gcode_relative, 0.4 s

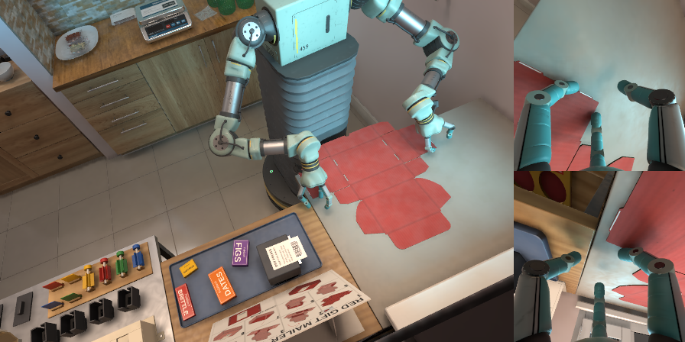R 496 -217 811, 47 -6 -88, 23 97 6, 63, tips 0 -39 146, 38 17 146, -33 19 147. L 485 323 808, 26 46 -85, 39 75 53, 65, tips 0 39 147, 34 -23 147, -32 -25 147. Base. Camera 934 -501 1802, -56 12 -82, 41 90 -16

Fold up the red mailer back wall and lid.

T1 G91 G1 X9.4 Y-3.5 Z21.2 A-0.3 B0.1 C-0.7 S78.6
T1 M100 (index) -3.7 1.3 1.6
T2 G91 G1 X13.3 Y5.4 Z17.0 A0.3 B-0.2 C-0.4 S37.8
T2 M100 (thumb) 0.0 -13.8 -3.0
T2 M100 (index) -27.4 25.8 -6.2
T2 M100 (middle) 14.0 22.5 -5.8
M100 (base) -0.2 -0.3 0.0
